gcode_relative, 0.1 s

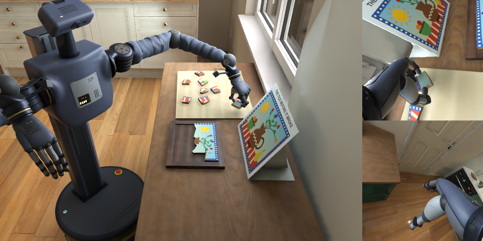R 420 -320 313, 0 0 -100, 100 0 0, 96, tips 15 -12 123, 21 106 124, 4 106 125, -13 107 122, -28 104 102. L 499 581 53, -1 0 -100, -98 21 1, 25, tips 17 -19 107, 16 -74 108, 6 -45 63, -10 -42 57, -22 -42 51. Base. Camera 1071 -532 891, -51 60 -61, 77 64 -1

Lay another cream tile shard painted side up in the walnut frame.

T2 G91 G1 X-9.1 Y-21.1 Z4.0 A-0.3 B0.3 C-7.1 S10.0
T2 M100 (ring) 0.3 -2.4 -1.4
T2 M100 (little) -0.7 -0.6 -1.0
